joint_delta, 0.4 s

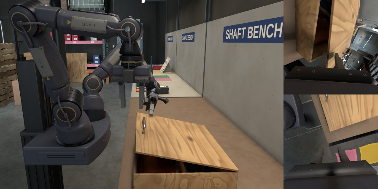R joints -9 -8 -18 103 -23 82 -86, 320 -359 1183, 0 0 -100, 98 -18 0, 46. L joints 18 38 1 112 42 59 -38, 388 109 987, -10 -86 -50, 22 -51 84, 26. Torso joints 585. Base. Camera 361 -1028 1374, -2 97 -23, 100 1 -1

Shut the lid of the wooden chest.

L484500500531494415462508 B500500500
